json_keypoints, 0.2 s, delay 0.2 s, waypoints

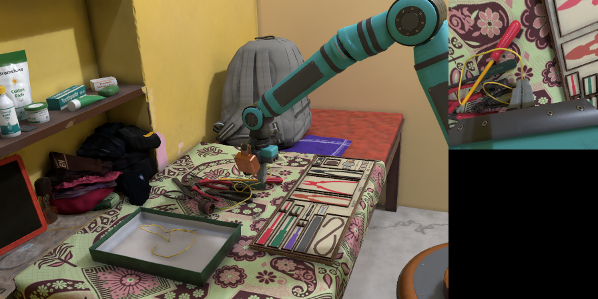R 541 -530 60, 0 0 -100, -67 75 0, 1. Base. Camera 932 830 725, -18 -91 -36, -97 23 -8
{"arm": {"points": [540.8, -529.5, 179.7, 547.9, -537.4, 59.7, 534.1, -522.0, 59.7]}, "base": [0.0, 0.0, 0.000]}

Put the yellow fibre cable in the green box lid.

{"arm": {"points": [574.7, -522.4, 294.9, 579.3, -531.1, 174.9, 569.8, -513.5, 174.9]}, "base": [-0.1, 0.4, 0.000]}
